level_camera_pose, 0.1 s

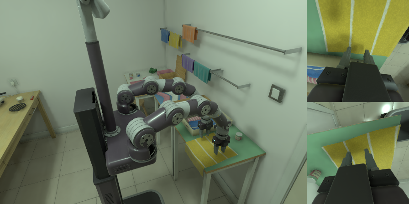R 370 876 833, 0 100 0, -96 0 -29, 41. L 315 881 999, 0 100 0, -96 0 -30, 41. Base. Camera 927, -3 50 86, 100 6 0
R592719458500600500404500471041 L579720500500600500404500470041 B500500500

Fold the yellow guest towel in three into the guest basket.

R593721458501600501405501468041 L579722500500600500405500470041
